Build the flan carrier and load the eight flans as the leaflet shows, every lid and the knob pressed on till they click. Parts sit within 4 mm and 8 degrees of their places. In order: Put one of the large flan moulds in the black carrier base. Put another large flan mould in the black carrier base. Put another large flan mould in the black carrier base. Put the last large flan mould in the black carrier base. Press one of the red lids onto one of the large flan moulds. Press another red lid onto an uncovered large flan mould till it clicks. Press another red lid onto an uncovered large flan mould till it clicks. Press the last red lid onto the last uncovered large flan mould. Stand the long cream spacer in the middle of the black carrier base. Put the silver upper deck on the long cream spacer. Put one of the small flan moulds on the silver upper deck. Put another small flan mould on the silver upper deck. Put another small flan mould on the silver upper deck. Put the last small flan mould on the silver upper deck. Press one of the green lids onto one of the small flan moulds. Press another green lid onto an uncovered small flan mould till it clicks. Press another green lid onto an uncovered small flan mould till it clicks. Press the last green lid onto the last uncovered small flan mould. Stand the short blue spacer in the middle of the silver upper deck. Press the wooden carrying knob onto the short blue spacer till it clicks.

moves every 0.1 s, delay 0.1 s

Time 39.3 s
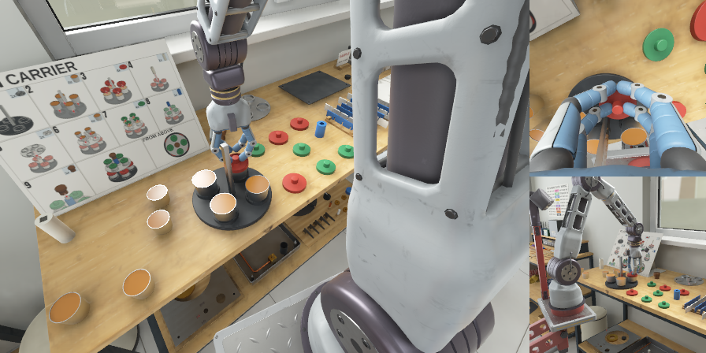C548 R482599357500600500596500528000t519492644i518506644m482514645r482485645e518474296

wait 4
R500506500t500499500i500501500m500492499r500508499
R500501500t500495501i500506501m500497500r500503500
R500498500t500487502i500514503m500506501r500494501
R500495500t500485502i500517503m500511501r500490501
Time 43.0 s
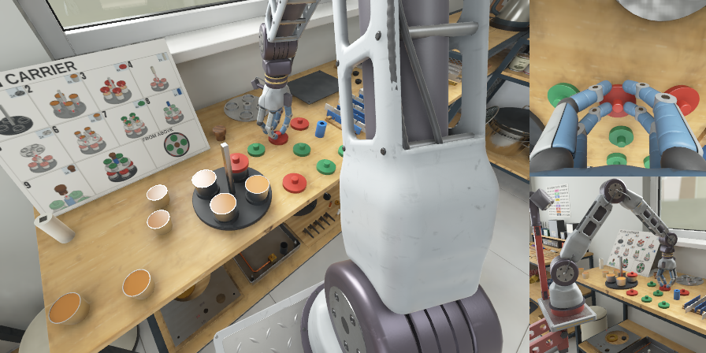C548 R509611396500600500568500573010t519486646i518513646m482515646r482484646e524488325

Rt500503499i500495498m500493497r500507498
Rt500504498i500492497m500490496r500510497
hold
Rm500491497
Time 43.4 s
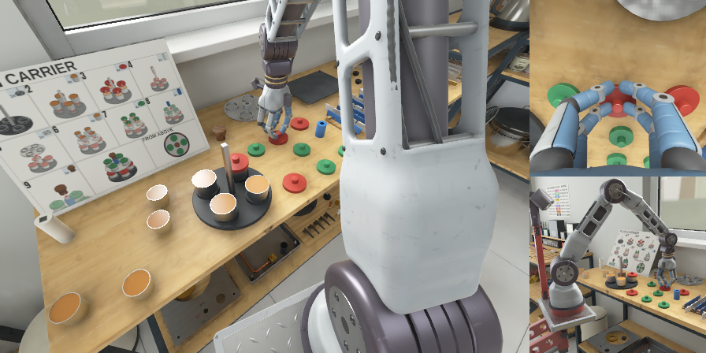C548 R509611396500600500568500573000t519490644i518507644m482514646r482485646e524488325

hold
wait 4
R497490498
R493480496500499500500
R483472489500495500500
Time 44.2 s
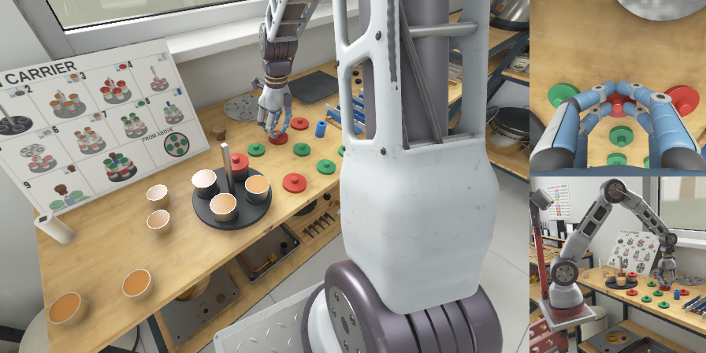C548 R509610395500600500568500573000t519491644i518505643m482514646r482485646e524487324

R472471481500491500500
R464470474500487500500
R461473471500485500500
R461476469500483500500
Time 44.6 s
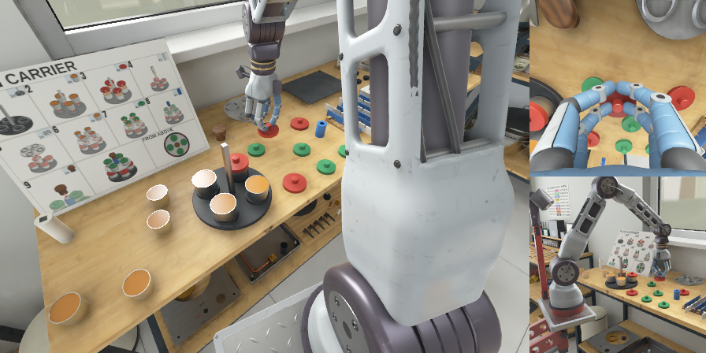C548 R499598389500600500560500580000t519491644i518505643m482514646r482485646e521482314

R461478466499482500500
R462480464499481500500
R463481463499481501500
R466483460500482501500
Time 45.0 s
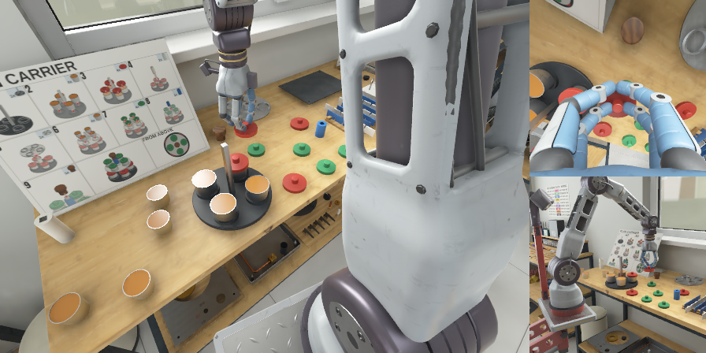C548 R483589375501600500538500592000t519491644i518505643m482514646r482485646e518477303

R468485458500482500500
R472488454499482500500
R476491452499483500500
R484498450499485501500
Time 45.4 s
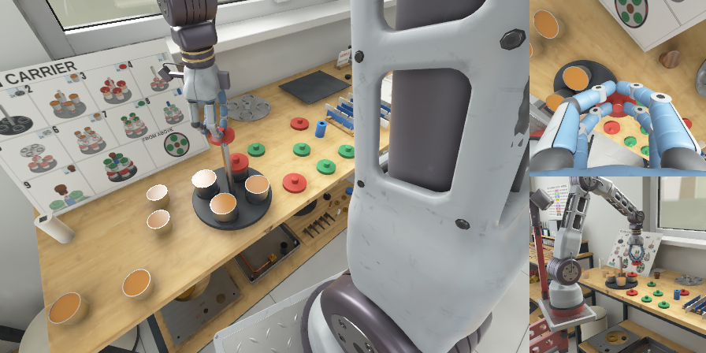C548 R470583359501600500513499599000t519491644i518505643m482514646r482485646e517473292

R490505452500486501500
R498512465499490500500
R501516479499495500500
R502514492
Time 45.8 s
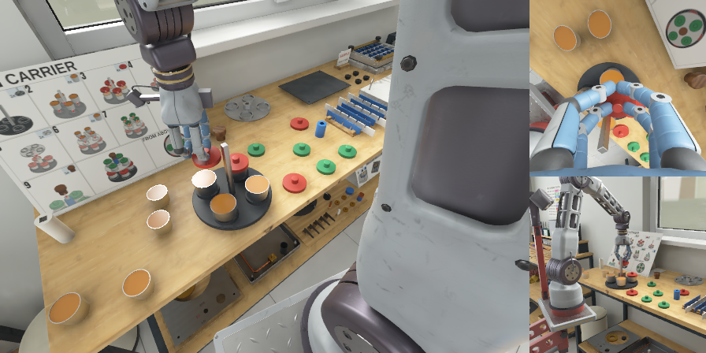C548 R465584340500600501494499600000t519491644i518505643m482514646r482485646e519470282

R500508497
R499504500500500500500
hold
hold
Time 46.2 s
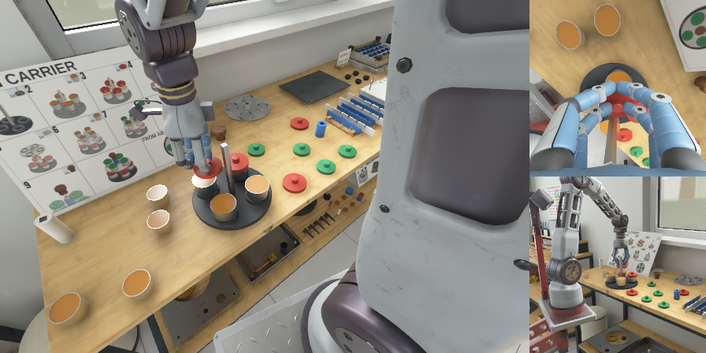C548 R466589338500600500493500600000t519491644i518505643m482514646r482485646e519471283

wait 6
R495505501
R490510501
R489515501
R492516501
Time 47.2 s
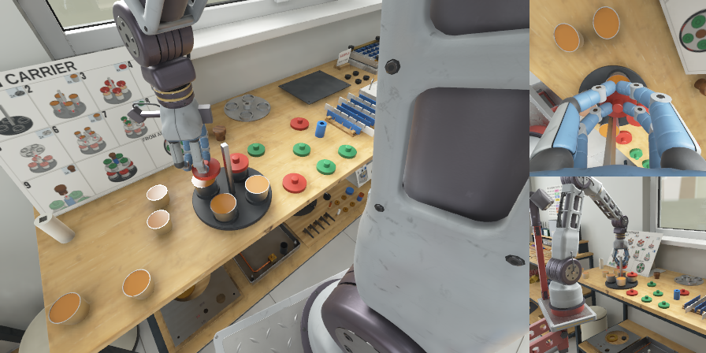C548 R464590338500600500493500600000t519491644i518505643m482514646r482485646e517471284

R495515501
R498511500
R500508500
R500509500
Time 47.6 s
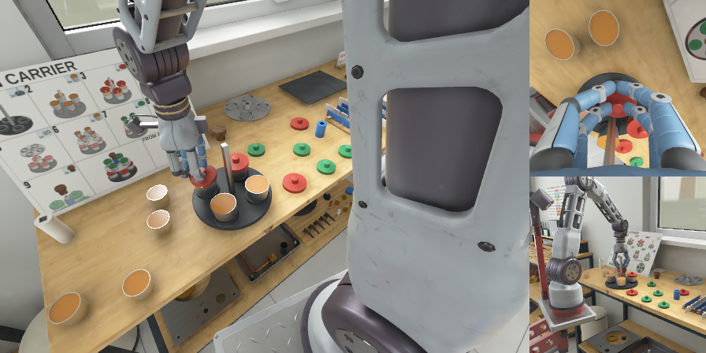C548 R461596339500600500493500600000t519491644i518505643m482514646r482485646e513473287

R500509500
R500509500
R500509500
R500511500
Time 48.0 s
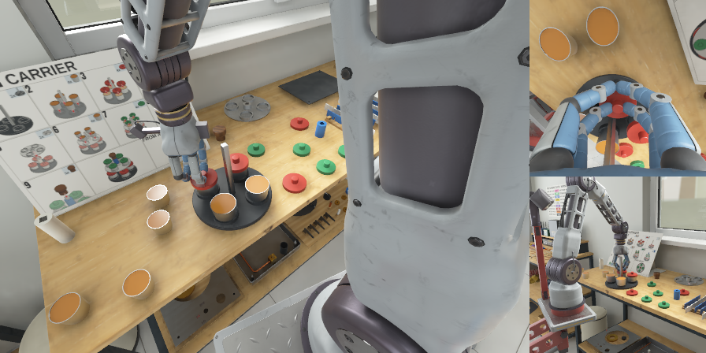C548 R461599339500600500493500600000t519491644i518505643m482514645r482485645e511474289

R500511500
R500510500
hold
hold
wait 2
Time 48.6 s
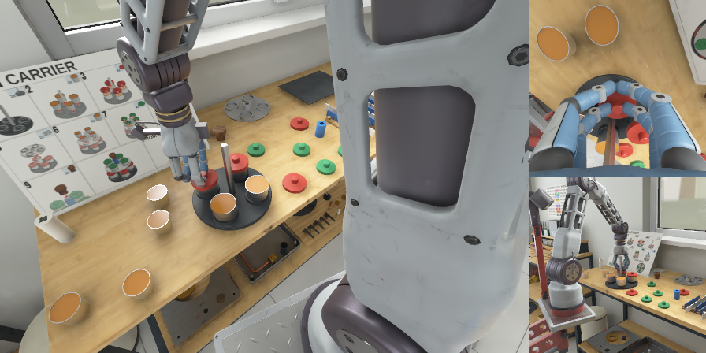C548 R461599339501600500493500600000t519491644i518505643m482513645r482484645e511474289

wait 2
R500509499
R500505499t500499500i500501500m500494499r500507499
R500501499t500492502i500510502m500502501r500500501
R500498500t500486502i500518503m500510502r500492502
R500495500t500486502i500518503m500512502r500490502
R500493500m500511501r500490501
R501491500m500505500r500495500
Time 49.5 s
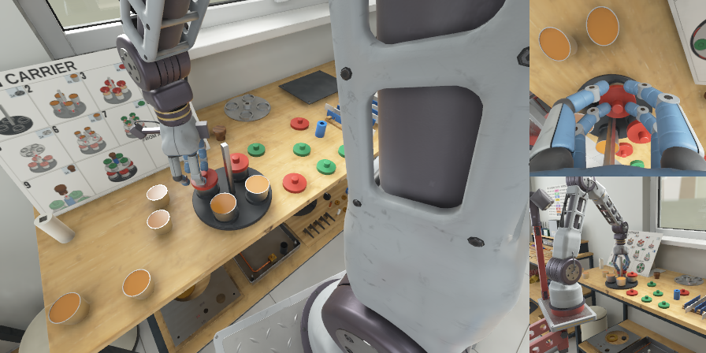C548 R461598339501600500493500600025t519478646i518519646m482521646r482479646e512474288

R501485502500498500500
R503477506500495500500
R508471519500491500500
R515472533500487500500
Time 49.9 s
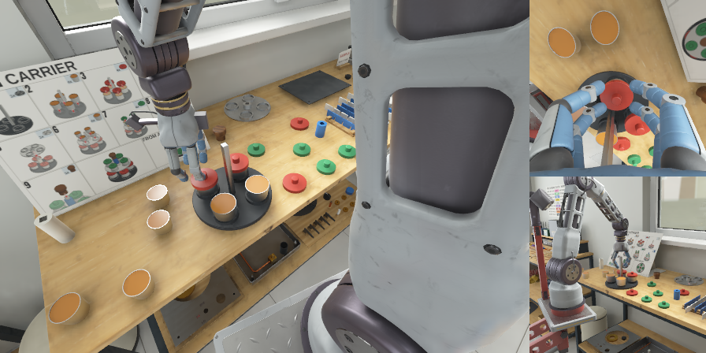C548 R462591340500600500488500599034t519475647i518525647m482526646r482474646e516472286

R521479544500484500500
R526487548500482500500
R528495548500481500500
R530499546500481499500
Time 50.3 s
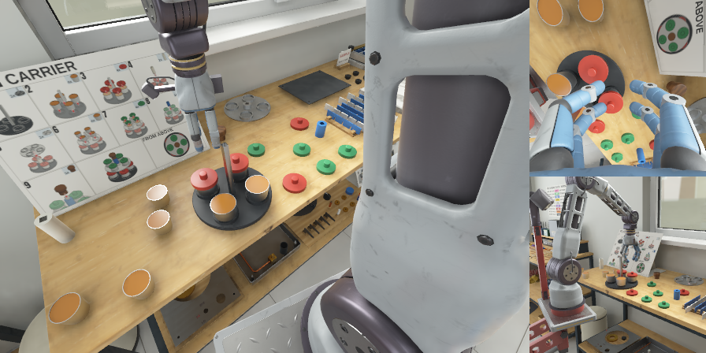C548 R470583355500600500469500595034t519475647i518525647m482526646r482474646e518472290

R531503543500481499500
R532506541501480499500
R532508539501480500500
R533509537501481500500
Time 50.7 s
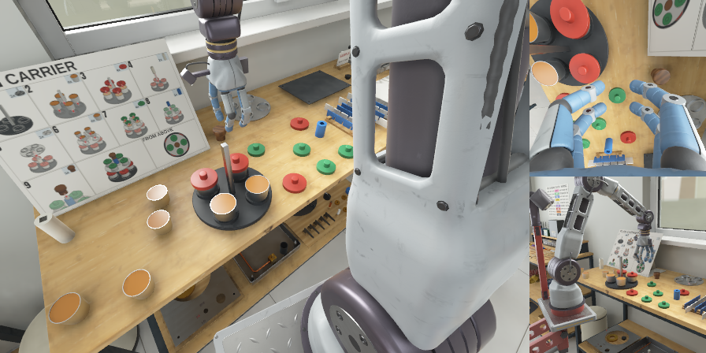C548 R484584375500600500442500581034t519475647i518525647m482526646r482474646e520476302

R535511536500481500500
R537512534500481499500
R539513533500481499500
R540513532501481500500
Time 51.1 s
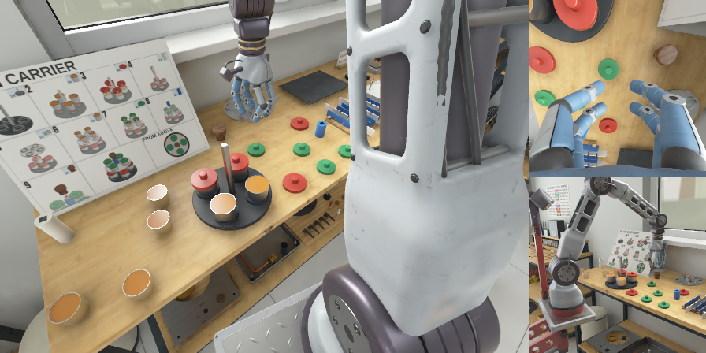C548 R497588387500600499425500566034t519475647i518525647m482526646r482474646e522479310

R543515530501481500500
R545516529501481500500
R547519526500481499500
R546521522500483499500
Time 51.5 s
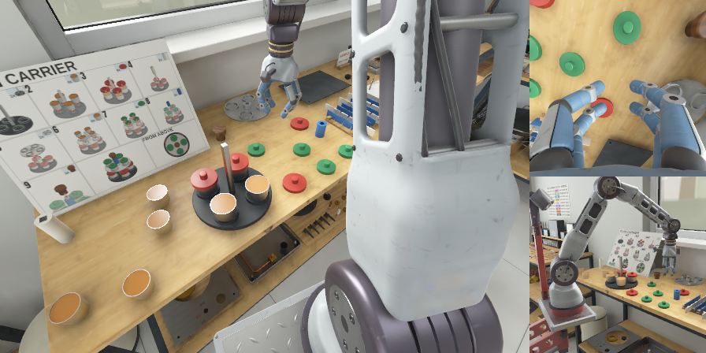C548 R516595401499600500408500540034t519475647i518525647m482526646r482474646e529485322

R537523516500486500500
R525522510501490500500
R512517505501494500500
R504509501
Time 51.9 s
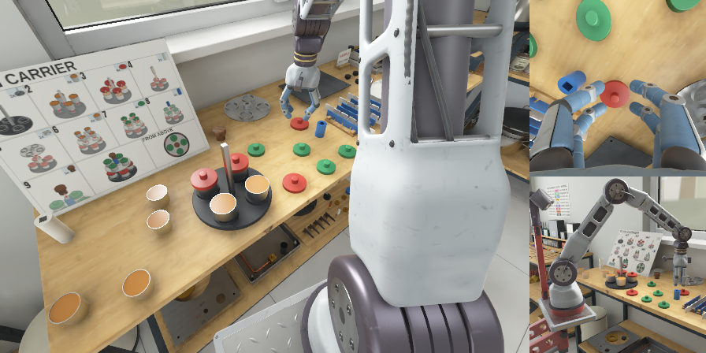C548 R529603406499600500403500524034t519475647i518525647m482526646r482474646e533489327

R500504500
hold
hold
hold
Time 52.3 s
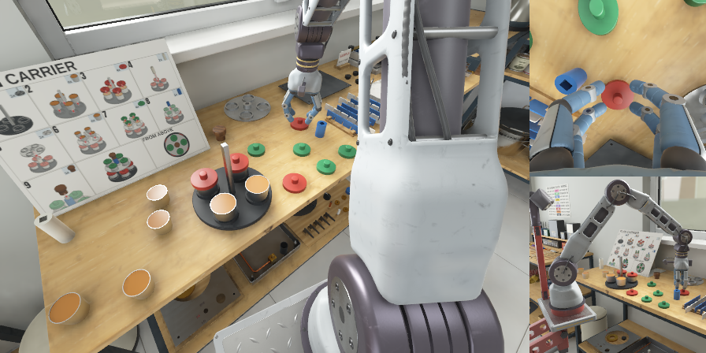C548 R530606407500600500402500522034t519475647i518525647m482526646r482474646e534490329

R500507499t500504500i500496500m500497500r500503500
R500513499500501499500t500507500i500493500m500493500r500507500
R500515499t500510500i500490500m500490500r500510500
R500512500t500511500i500489500m500489500r500511500
Rt500505500i500494500m500495500r500505500
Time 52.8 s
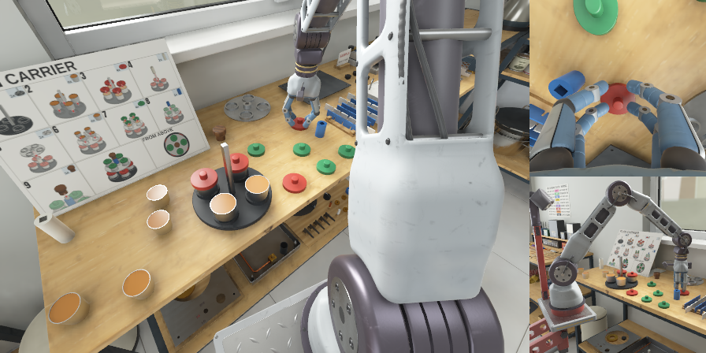C548 R530609406501600500403500523022t519481647i518519647m482520647r482480647e534491330

R500503500t500504500i500495500m500495500r500505500
Rt500502499i500497499m500497499r500504499
Rt500505498i500492497m500491497r500509497
Rt500505497i500492496m500490496r500510496
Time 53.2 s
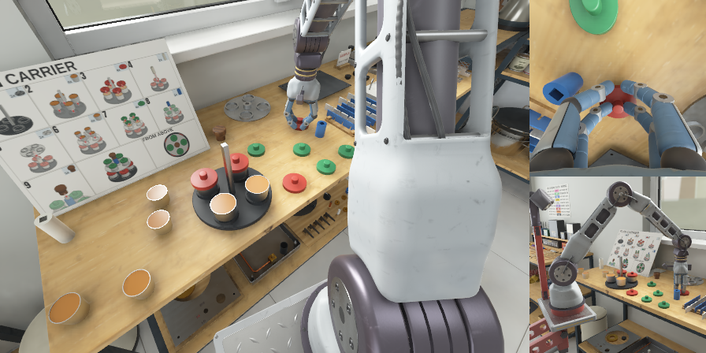C548 R530611406501600500403500523007t519488647i518512647m482515647r482485647e533492331

Rr500510496
hold
R499494499499498500500
R498483496499496500500t500498501i500503501m500496498r500504498
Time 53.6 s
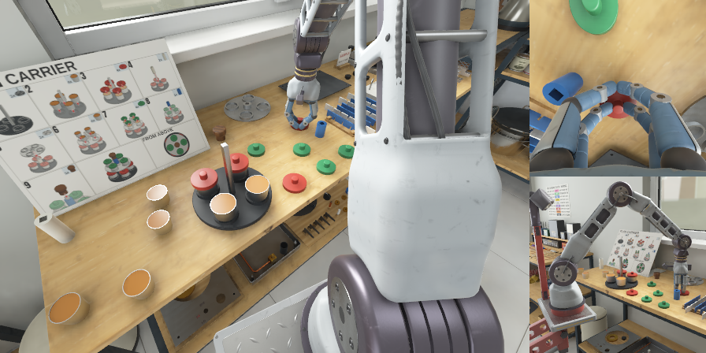C548 R530611406501600500403501523000t519492644i518506644m482514646r482485646e533492331

R494471487500492500500
R488465472500488500500t500500501i500501501m500494498r500506498
R483465460500483500500t500503499i500496498m500490496r500510496
R481469454500481500500m500490497
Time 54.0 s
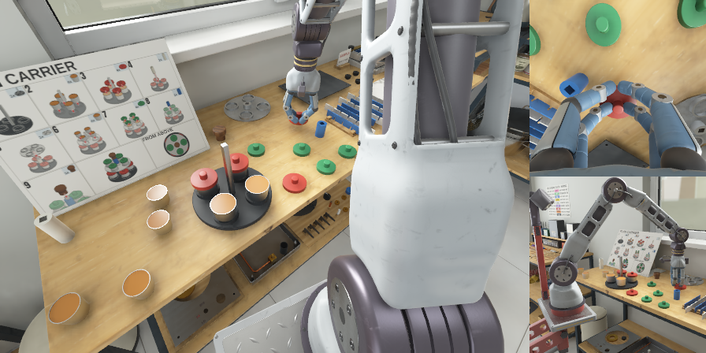C548 R527600399501600500400501510001t519491645i518508645m482515646r482485646e532483318

R481473452500480500500
R482477452499480500500i500498499
R482480452499480500500t500498501i500503502m500496499r500504499
R482483452499480500500
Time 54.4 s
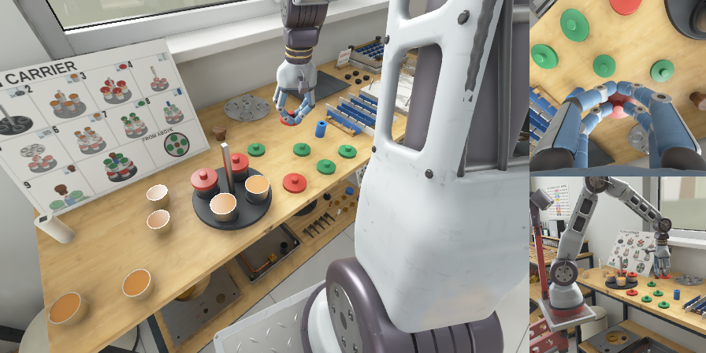C548 R520590382501600501401501485000t519492644i518506643m482514646r482485646e531475304

R482484451499480501500t500499500i500501500m500494497r500506498
R481486451499480501500t500503499i500496498m500490496r500510497
R480488450499480500500
R478491448499480500500
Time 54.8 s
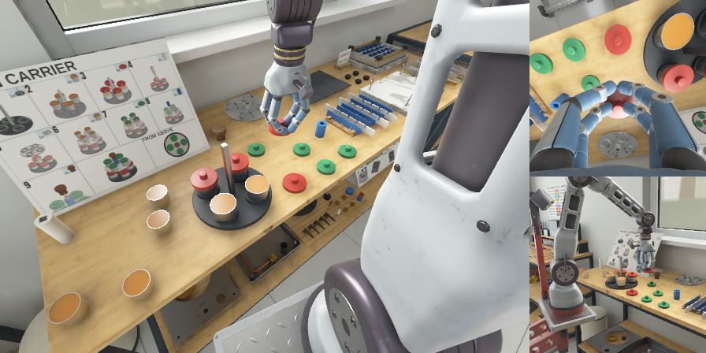C548 R512584362500600500409500458000t519491645i518507644m482514646r482485646e532470285

R476496448499481500500
R473503449500482501500t500498501i500502501m500496499r500504498
R475511459500485501500
R482517473499490500500i500502501
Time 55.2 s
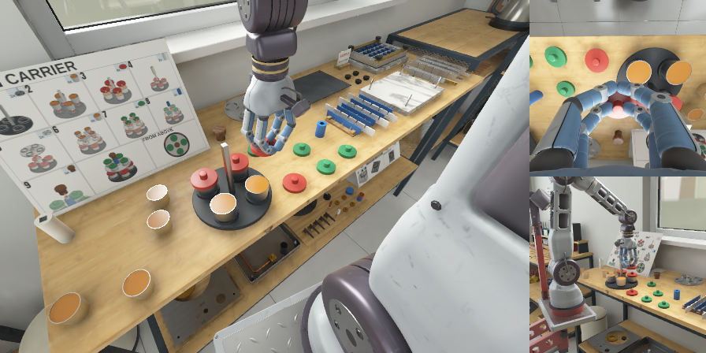C548 R502582342500600501424501435000t519492645i518506644m482514646r482485646e535468269

R489517488499494500500t500502499i500497499m500491497r500509497
R495512496t500503498i500496498m500490496r500510496
R499506499
R500503500r500510497
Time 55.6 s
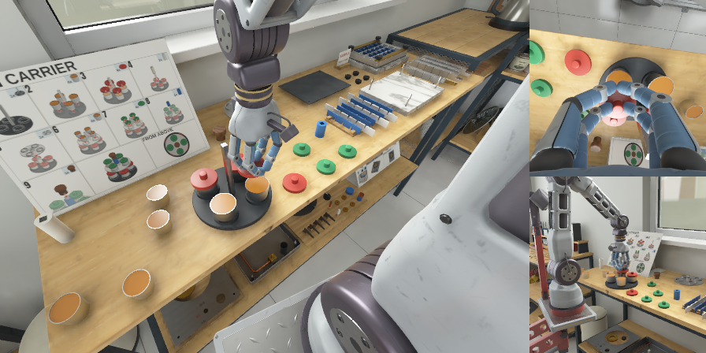C548 R497588334500600501431501428000t519492645i518506644m482514646r482485646e534468269

Rt500498501i500502501m500495499r500505499
Ri500503501m500496499r500504499
hold
Rt500502499i500497499m500491497r500509497
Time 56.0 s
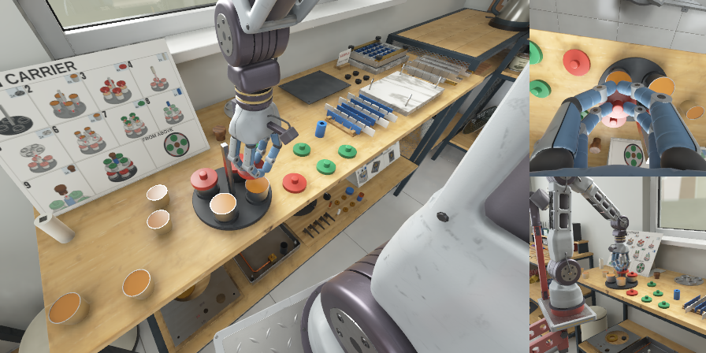C548 R497589334500600500431500428001t519491645i518508644m482515647r482485646e534468269

Ri500495498m500490496r500510496
R501501499t500503499
R504505495
R508510492t500499500i500502501m500495498r500505498
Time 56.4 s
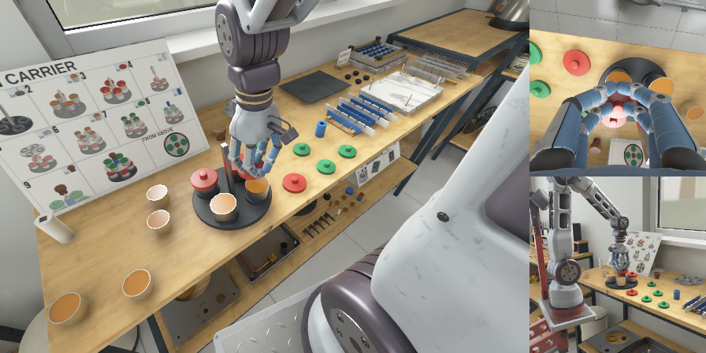C548 R497589334500600500431500428000t519492645i518506644m482514646r482485646e534468269

R508515491t500498500i500503501m500496498r500504498
R506517493t500498501r500504499
R503514496t500502500i500497499m500491497r500509497
R501511499t500503499i500496498m500490497r500510497
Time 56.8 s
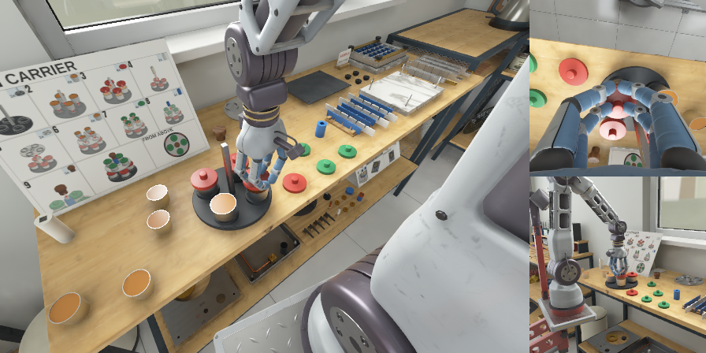C548 R500595331500600500431500428001t519491645i518508644m482515646r482485646e533468270

R500509500
R500509500
R500508500t500499500i500502501m500495498r500505498
R500509500t500498501i500503502m500496499r500504499
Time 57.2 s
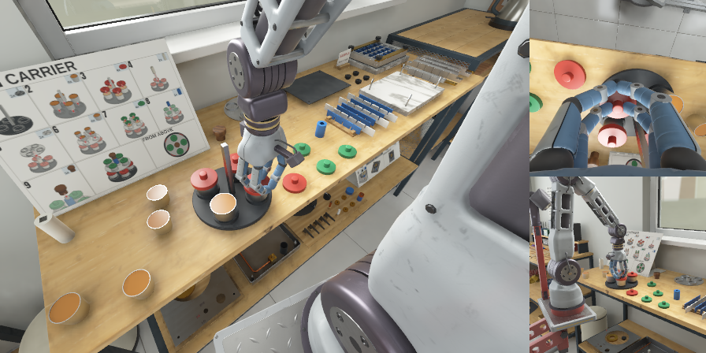C548 R500599331500600500431500428000t519492645i518506644m482514646r482485646e532468273

R500510500t500499500i500501500m500494498r500506498
R500512500t500502499i500496498m500491497r500510497
hold
R500511500i500497499
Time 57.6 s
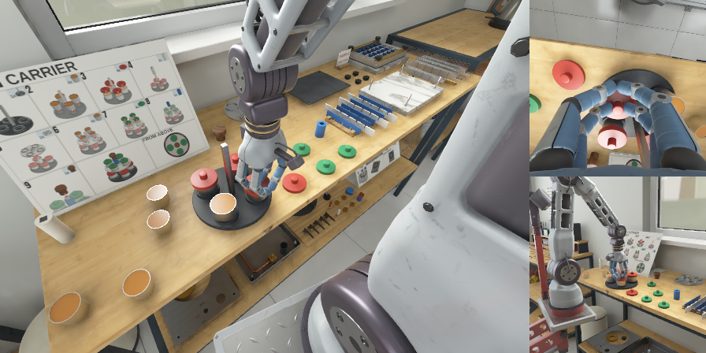C548 R500599331499600501431500428000t519492644i518506643m482514644r482485644e532468273

Rr500509498
Rt500499500i500502501m500495500r500505500
Rt500498501i500503502m500496501r500504501
Rt500502500i500498499m500491499r500509499
hold
Rt500503499i500496498
hold
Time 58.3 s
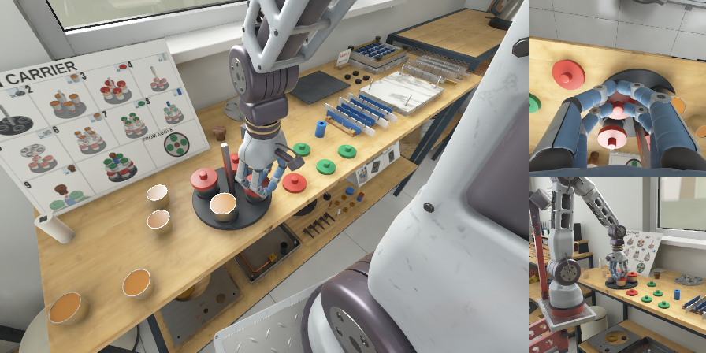C548 R500599331499600502431501428000t519493645i518506644m482515644r482485644e532468273

R500508500t500500499i500499499m500492499r500508499
R500504500t500494501i500506501m500498501r500502501
R500500500t500486502i500515503m500507502r500493502
R500497500t500484502i500519503m500511502r500489502
R500494500m500512502r500488502
R500492500r500492501
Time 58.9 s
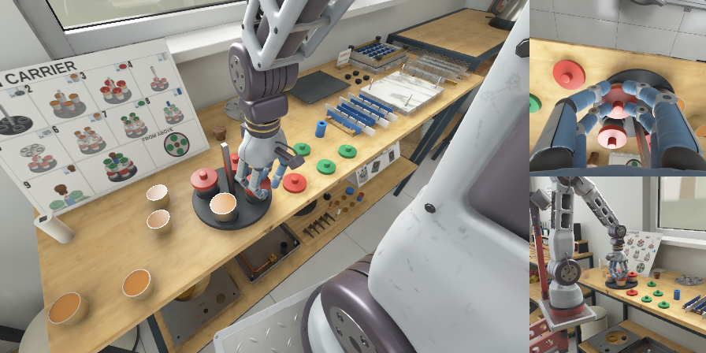C548 R500599331500600501431500428022t519480646i518518646m482519646r482481646e532468273

R500491500m500503500r500497500
R501488500
R506486501500502500500m500499500r500501500
R516487503500505500500
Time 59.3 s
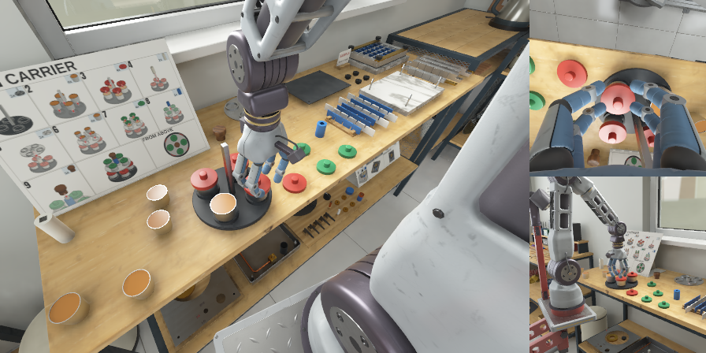C548 R500595331500600500431500428035t519475647i518526647m482526647r482474647e534468270

R526493508500509500500
R534503513499513500500
R537513518500515500500
R536522520500515499500
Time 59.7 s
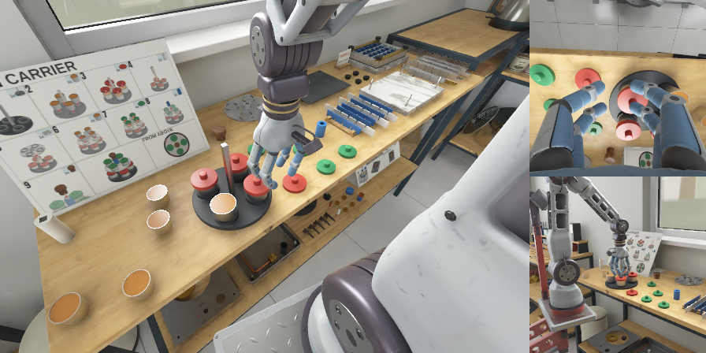C548 R512593334499600500421499438035t519475647i518526647m482525647r482475647e535468269

R530526519500514499500
R521526513500511499500
R512522507501507499500
R505514503
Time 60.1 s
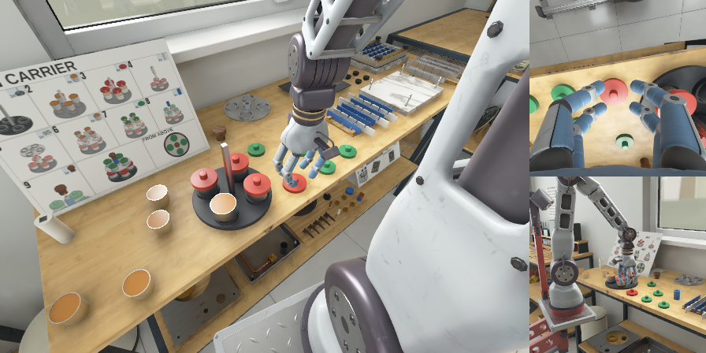C548 R522601340500600500412499452035t519475647i518526647m482525647r482475647e534468278

R501507501
R500503500500500500500
hold
hold
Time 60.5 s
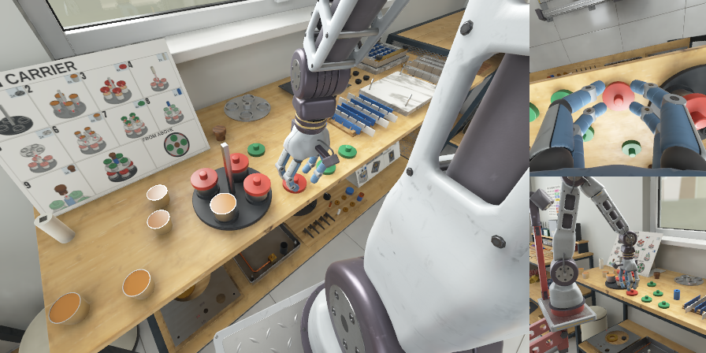C548 R523605341500600500411500455035t519475647i518526647m482525647r482475647e534469282

hold
R499507501t500503500i500497500m500497500r500503500
R498513502t500506500i500494500m500493500r500507500
R498515501t500509500i500490500m500490500r500510500
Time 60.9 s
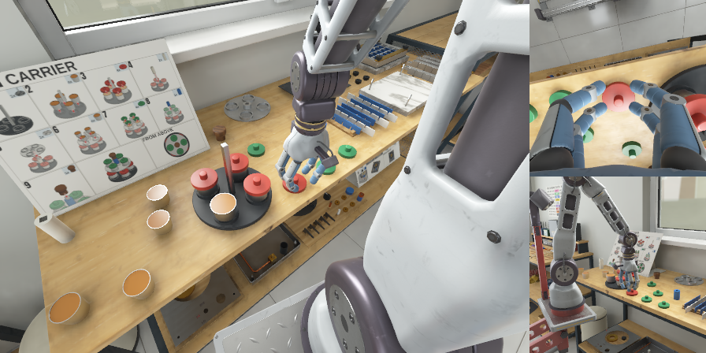C548 R523608341500600500411500455030t519478647i518523647m482523647r482477647e533470285

R499511500t500510500i500489500m500489500r500511500
R500507500t500502499i500497499m500497499r500503499
Rt500506498i500492497m500492497r500509497
Rt500506498i500491497m500490496r500510496
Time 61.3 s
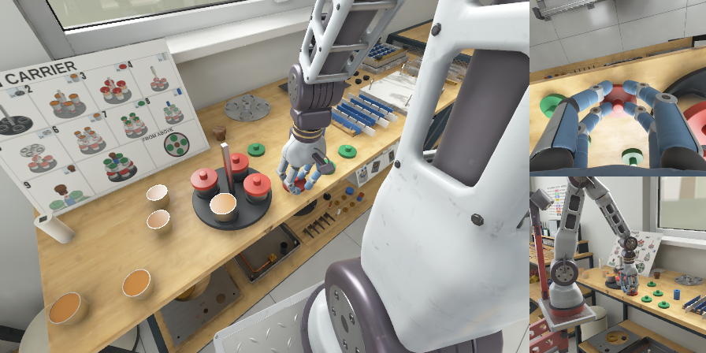C548 R523611341500600500411500455013t519485646i518515646m482515646r482485646e532471289

Ri500492497
hold
hold
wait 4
R500490500
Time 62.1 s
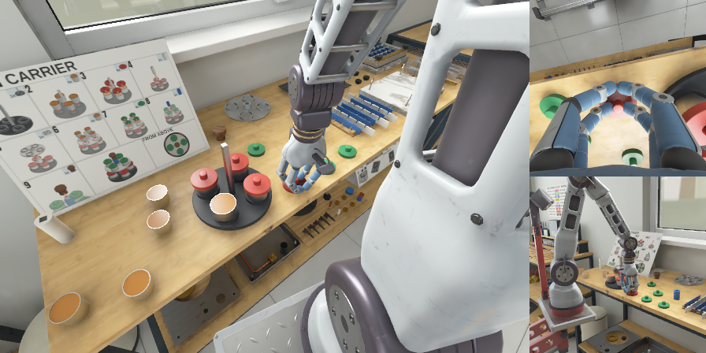C548 R523611341500600500411500455000t519491644i518507643m482515646r482486646e532471289

R500478499
R499467496500501500500
R495463491500503500500
R487464480500506500500
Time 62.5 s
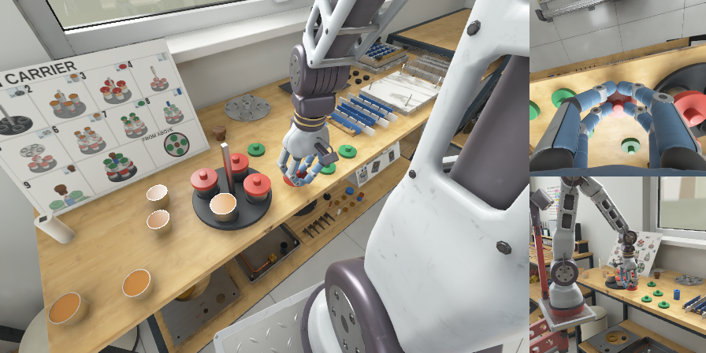C548 R522602340500600500411500455000t519491644i518507643m482515646r482486646e534469281

R479469471500508500500
R471476465499510500500
R465482464499511501500
R460487467500511501500
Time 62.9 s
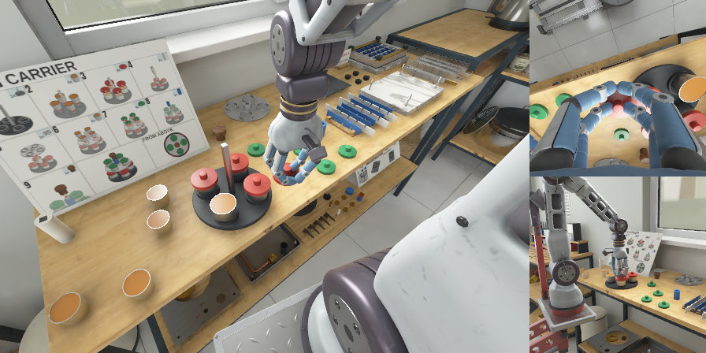C548 R513590329501600500406501466000t519491644i518507643m482515646r482486646e538467262

R457490470500512501500
R452492477499512500500
R450494484499511501500
R451496495499510501500
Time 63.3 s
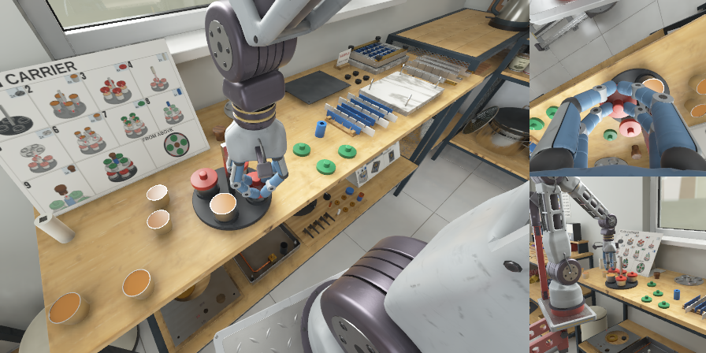C548 R495586318501600501402501482000t519491644i518507643m482515646r482486646e542468257

R457498503499508501500
R470504508499506501500
R484509506
R494510504
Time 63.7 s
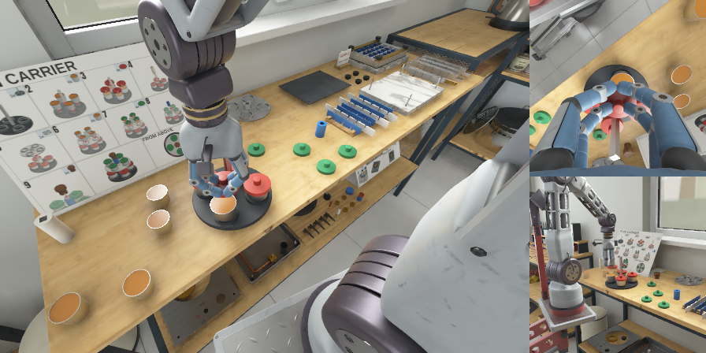C548 R480586320500600500400500492000t519491644i518507643m482515646r482486646e534467266

R498507501500500500500
R500504500
hold
hold
